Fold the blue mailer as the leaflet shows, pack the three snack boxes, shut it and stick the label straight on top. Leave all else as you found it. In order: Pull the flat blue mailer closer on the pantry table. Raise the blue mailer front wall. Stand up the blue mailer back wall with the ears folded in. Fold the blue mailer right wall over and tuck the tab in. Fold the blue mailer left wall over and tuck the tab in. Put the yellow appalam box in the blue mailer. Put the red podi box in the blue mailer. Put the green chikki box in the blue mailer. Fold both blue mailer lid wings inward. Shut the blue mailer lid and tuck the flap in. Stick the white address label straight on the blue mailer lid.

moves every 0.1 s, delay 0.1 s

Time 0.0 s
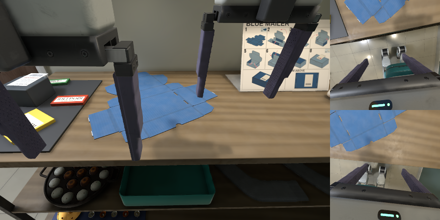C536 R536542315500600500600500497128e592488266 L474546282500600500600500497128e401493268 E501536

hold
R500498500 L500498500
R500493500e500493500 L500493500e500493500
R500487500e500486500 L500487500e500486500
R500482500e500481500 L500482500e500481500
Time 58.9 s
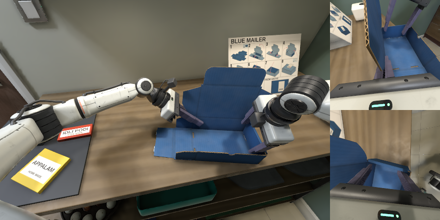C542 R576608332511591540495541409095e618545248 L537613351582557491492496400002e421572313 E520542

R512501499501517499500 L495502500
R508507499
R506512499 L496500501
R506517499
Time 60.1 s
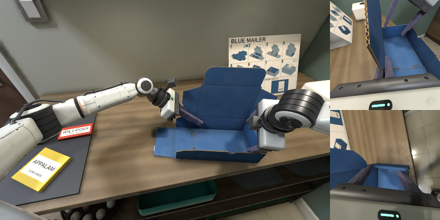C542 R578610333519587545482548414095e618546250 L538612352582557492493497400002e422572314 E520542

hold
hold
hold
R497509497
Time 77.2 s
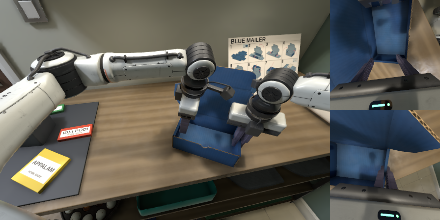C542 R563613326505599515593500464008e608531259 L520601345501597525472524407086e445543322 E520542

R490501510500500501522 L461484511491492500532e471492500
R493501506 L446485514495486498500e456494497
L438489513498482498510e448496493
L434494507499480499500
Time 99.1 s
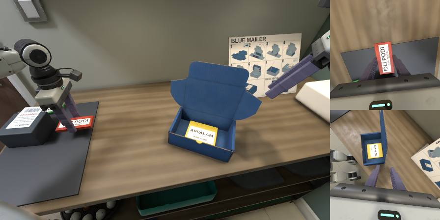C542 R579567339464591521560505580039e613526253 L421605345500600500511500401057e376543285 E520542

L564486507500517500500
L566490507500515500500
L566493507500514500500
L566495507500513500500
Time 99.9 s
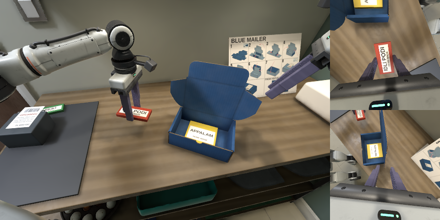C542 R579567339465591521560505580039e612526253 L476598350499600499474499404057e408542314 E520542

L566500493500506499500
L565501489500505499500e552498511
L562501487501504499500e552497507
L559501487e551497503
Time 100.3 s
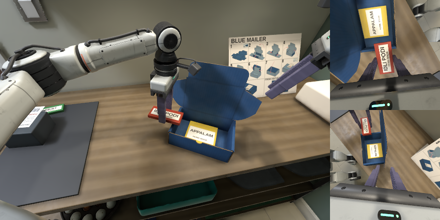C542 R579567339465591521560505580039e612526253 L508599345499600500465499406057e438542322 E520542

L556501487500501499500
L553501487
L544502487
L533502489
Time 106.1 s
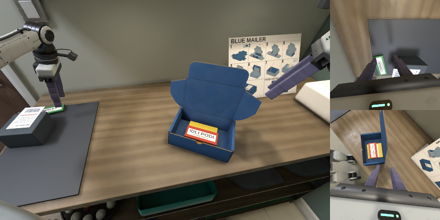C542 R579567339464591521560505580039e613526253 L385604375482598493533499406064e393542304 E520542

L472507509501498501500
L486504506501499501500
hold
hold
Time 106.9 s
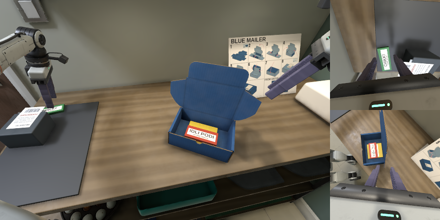C542 R579567339464591521560505580039e613526253 L374610378481598492536500407064e400544309 E520542

L501523503
L500518501
L501513501
L500507500500499500500
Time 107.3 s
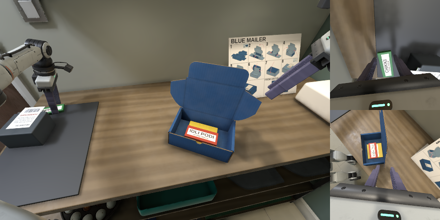C542 R579567339464591521560505580039e613526253 L375618379481598492536500407064e402547311 E520542

hold
L500499500
L500499500500500500497
hold
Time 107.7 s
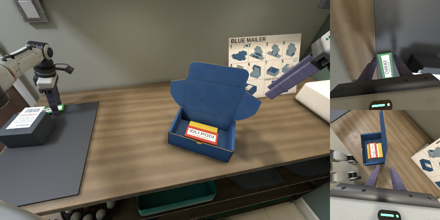C542 R579567339464591521560505580039e613526253 L375619379481598492537500407064e403547311 E520542

hold
hold
L500500500500500500497
hold
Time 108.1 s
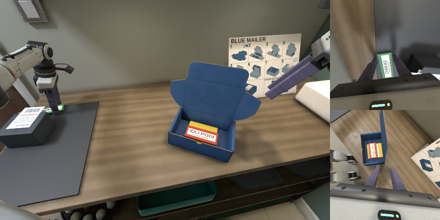C542 R579567339464591521560505580039e613526253 L375619379481598492537500407058e403547311 E520542

L500500500500500500497
hold
L500500500500500500497
hold
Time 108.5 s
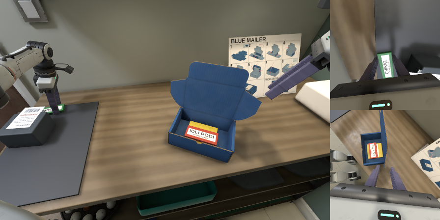C542 R579567339464591521560505580039e612526253 L375619379481598492537500407052e403547311 E520542

L500500501500500500497
hold
L500500500500500500497
hold
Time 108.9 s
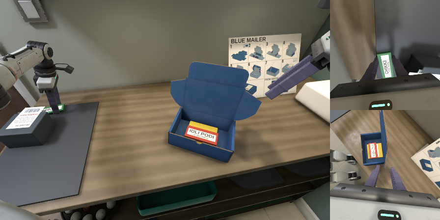C542 R579567339464591521560505580039e612526253 L374619379481598492537500407049e403547311 E520542

hold
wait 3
L500492500
L501481500500501500500
L504468499501503500500
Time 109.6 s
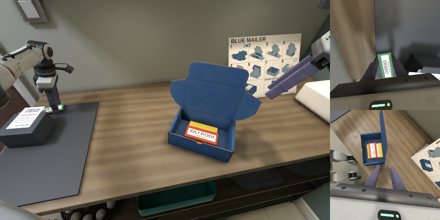C542 R579567339464591521560505580039e613526253 L375618379481598492537499407049e403547311 E520542

L510459496500504500500
L522454492500507500500
L537456489500510500500
L549471485499512500500e486490487
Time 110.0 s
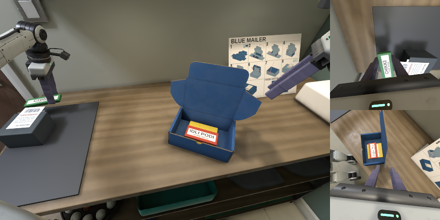C542 R579567339464591521560505580039e613526253 L380601377480598494530500405049e396541306 E520542

L559488483499512500500
L563498481499512500500
L564502481499511499500
L564502481499510499500
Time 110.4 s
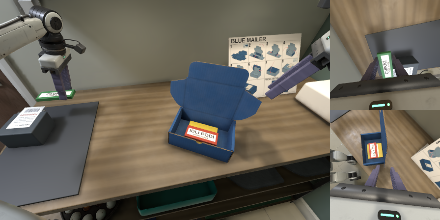C542 R579567339464591521560505580039e612526253 L407592369478598499510501401049e391539303 E520542

L565502481499510499500e513500511
L565503482499509499500e518498514
L565504482499509499500
L565503482499509499500
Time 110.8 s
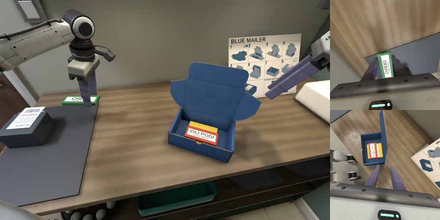C542 R579567339464591521560505580039e613526253 L432593362479598501497501400049e396539307 E520542

L564502483499508499500e532494519
L564502483499508500500e535490518
L564502484500508500500e539489517
L564503484500507499500e542488515
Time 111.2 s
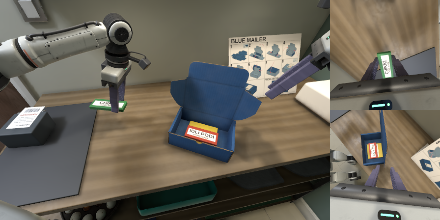C542 R579567339464591521560505580039e612526253 L460594354479598503484500401049e410537315 E520542

L564502485500507499500e546491513
L564503487500507500500e551498511
L564505488500507500500e556500508
L564506489500507499500
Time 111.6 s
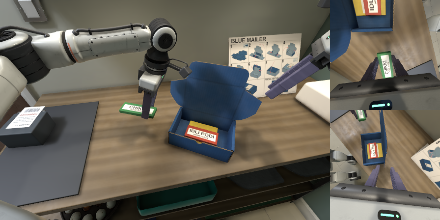C542 R579567339465591521560505580039e612526253 L489595348479598506473500404049e431534321 E520542

L563506489500506499500
L561505488500504499500
L558504487500503499500
L555502487
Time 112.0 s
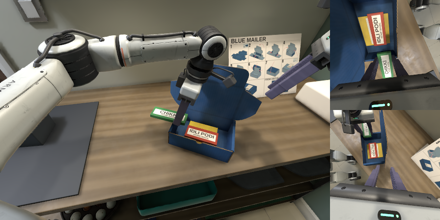C542 R579567339465591521560505580039e612526253 L517598342480598507465499406049e457535320 E520542

L552502487e552500481
L543502488e543497480
L532501491501501500500
L518499496
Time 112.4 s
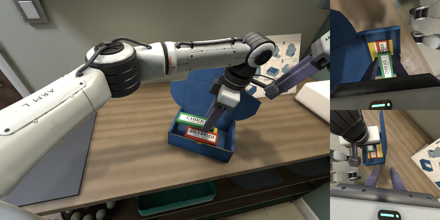C542 R579567339464591521560505580039e612526253 L541599336480598507464499407049e483535310 E520542

hold
hold
hold
L500500500
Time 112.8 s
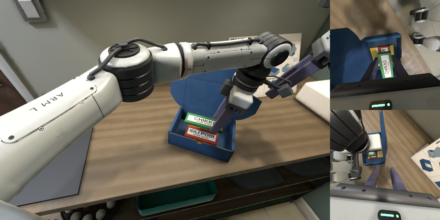C542 R579567339464591521560505580039e612526253 L544599335480598507463500407049e485535309 E520542

hold
L500499500
L499496500
L499504500
L500521500
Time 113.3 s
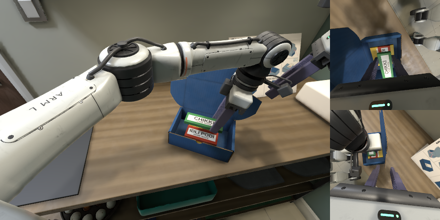C542 R579567339464591521560505580039e612526253 L544598335480598508463500407049e485535309 E520542

L500531500
L500530500
L500522500
L500514499
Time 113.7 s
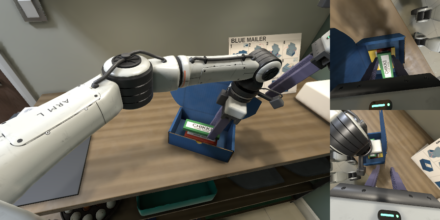C542 R579567339464591521560505580039e612526253 L543609335480598507463500407049e484541310 E520542

L500507500
L500502500
L500500500
hold
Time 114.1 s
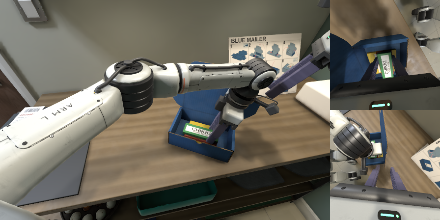C542 R579567339464591521560505580039e612526253 L543613335480598508463500407049e484543310 E520542

hold
L500500500500500500514
hold
hold
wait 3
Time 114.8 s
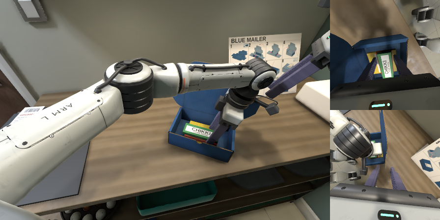C542 R579567339464591521560505580039e612526253 L543613335480598508463500407063e484543310 E520542

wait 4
L500496500
L500489500
L498475499500500499500
L495458498e490477505
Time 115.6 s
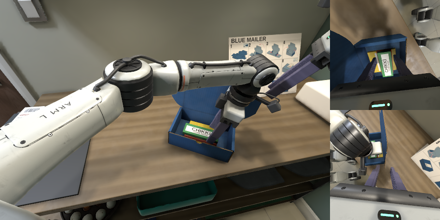C542 R579567339464591521560505580039e612526253 L543607335481598508463500407063e483540310 E520542

L483455501498500496489e472476514
L466464505495500491500e443482524
L453474512493499486480e424493526
L450479515492499484500
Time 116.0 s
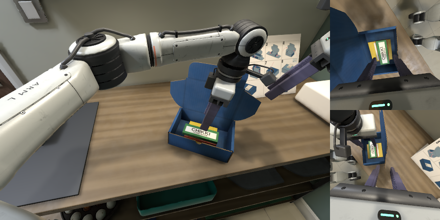C542 R579567339464591521560505580039e612526253 L530591337494600502464500407044e461532319 E520542

L452480519492500483496
L456480525491500482500
L461480532491500482500
L468480540492499483500
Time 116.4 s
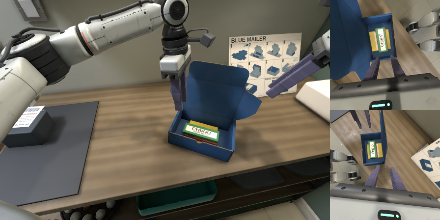C542 R579566339464591521560505580039e612525253 L511581348522597490463499407040e432536321 E520542

L474482543493499485500
L480484543493500485500
L486488541493500484500
L496495533494500485500
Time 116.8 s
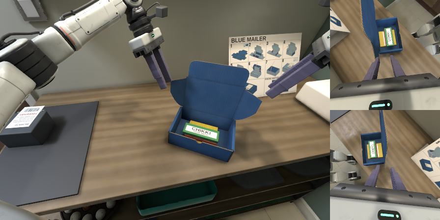C542 R579566339464591521560505580039e612526253 L502574365542589480463497407040e430537321 E520542

L504502522495499487500
L505503511497499493500
hold
hold
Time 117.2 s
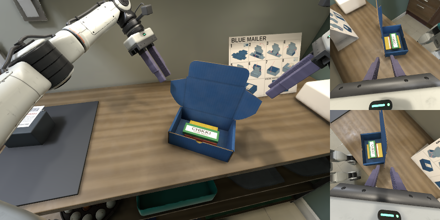C542 R579566339464591521560505580039e612525253 L502574373555579475463496407040e438538322 E520542

hold
R498506501 L504506499
R495512502501500500500 L508511497
R493517503 L511515496e497507500
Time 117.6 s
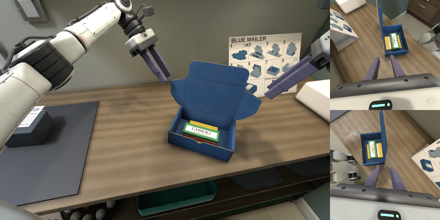C542 R578569340465591522560504580039e613527253 L504577373555580475464496407040e438539322 E520542

R493519503501499500492 L512517495500500500491e499508501
R493520503 L512517494e499509501
R493519504500500500483 L511517495499500500482
R494514504 L509513496
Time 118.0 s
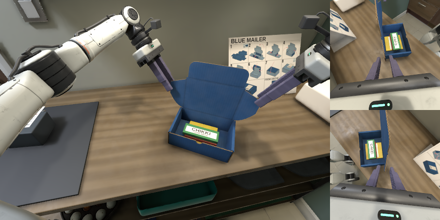C542 R575578341464591522559504581022e613531254 L509585370555580475463496407022e437544322 E520542

R495511503 L506510497500500500500
R497506502 L503505498
hold
L500500500
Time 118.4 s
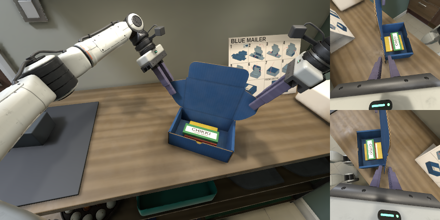C542 R573581342464591522559504581022e613533255 L511588369555580475463496407022e437546322 E520542

R500500500500500500478 L500500500500500500478
hold
L500500500
hold
hold
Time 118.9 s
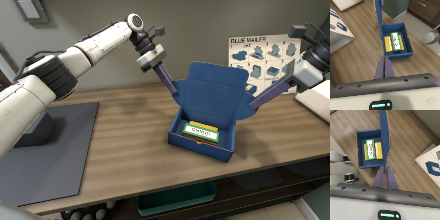C542 R573581342464591522559504581003e613533255 L511588369555580475463496407002e437546322 E520542

hold
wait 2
R500500499500503500500 L500500498500494501500
R499500497500507500500 L500500496500487501500
R497500496499510499500 L499500493500482501500
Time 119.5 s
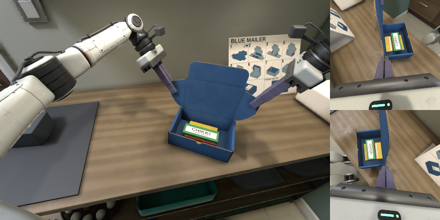C542 R573581342465591523562504578002e614532253 L511587369556580479470496405002e430547321 E520542

R497500496499513499500 L500500492500478502500
R496500496499515499500 L501500491500477502500e467499491
R495500496500516499500 L501500491500477502500e472496491
R495500496500516499500 L501500490500477502500e478497492
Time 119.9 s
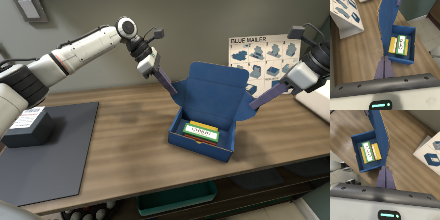C542 R572581341471591529575503566002e616531251 L511587366559581497499497400002e418549318 E520542

R494500496500517499500e502490495 L502500490500477501500e482495493
R493500497500518499500e500489497 L502500490500477501500
R493500497500519500500e498490500 L502500491500477501500
R492500497501521500500 L503501491501477501500
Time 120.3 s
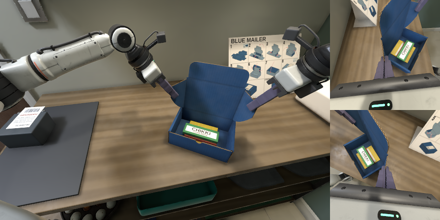C542 R569581339482591537592502540002e617527248 L511587362555581522539498408002e408546314 E520542

R492500497501523499500 L503501492501477501500
R491500497502523499500 L504501492501477500500
R491501497502523500500 L505502493501477500500
R491501496504523500500 L505502492502478499500
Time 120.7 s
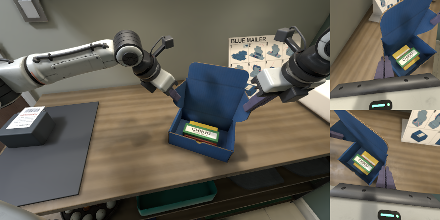C542 R566581337496590543599500511002e615524249 L512587359545580540566500425002e409545315 E520542

R490502496505523499500 L505503492504478498500
R490503495508522499500e487490510 L504505491506479496500
R490505493511520498500 L503506491508480495500
R491508490515515497500 L501508490512484493500
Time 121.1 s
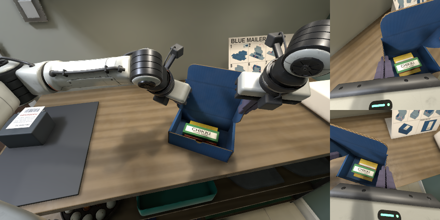C542 R562582335513586549597499476002e610519254 L515588355532574560587501451002e418547318 E520542

R492511489518511495500 L499511489516489492500e511518501
R493513487520506494500 L497513490519494491500e505521498
R495515487521503493500 L497514491520498492500
R496517488521501492500 L497515493521499492500
